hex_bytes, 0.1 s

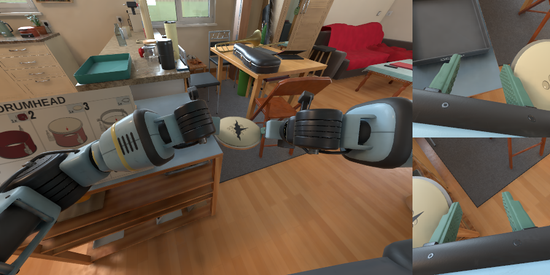R 229 312 353, 10 67 73, 99 -1 -13, 60. L -15 314 379, 4 68 74, 100 2 -6, 59. Base. Head -8 44. Camera 455, 0 69 72, 100 0 0

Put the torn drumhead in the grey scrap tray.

8008008008008008006EB80080080080080080070B8367BF825800800
